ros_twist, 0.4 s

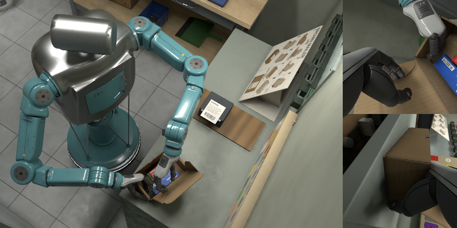R 584 -142 869, 78 3 -62, 2 100 8, 5, tips 14 33 125, 20 52 126, 4 54 125. L 623 -62 981, 48 4 -88, -9 100 0, 29, tips 16 -30 122, 21 -71 124, 5 -77 124. Base. Camera 829 -365 2209, -30 36 -88, 67 74 8

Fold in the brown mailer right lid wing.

right_twist: {linear: {x: 0.000, y: 0.000, z: 0.000}, angular: {x: 0.00, y: 0.00, z: 0.00}}
right_gripper: {position: 0.000}
right_thumb: {thumb_x: 0.000, thumb_y: 0.000, thumb_z: 0.000}
right_index: {index_x: 0.000, index_y: 0.000, index_z: 0.000}
right_middle: {middle_x: 0.000, middle_y: 0.000, middle_z: 0.000}
left_twist: {linear: {x: -0.102, y: -0.007, z: 0.011}, angular: {x: 0.00, y: 0.00, z: 0.00}}
left_gripper: {position: 0.052}
left_thumb: {thumb_x: 0.000, thumb_y: 0.000, thumb_z: 0.000}
left_index: {index_x: 0.000, index_y: 0.000, index_z: 0.000}
left_middle: {middle_x: 0.000, middle_y: 0.000, middle_z: 0.000}
cmd_vel: {linear: {x: 0.000, y: 0.000}, angular: {z: 0.000}}
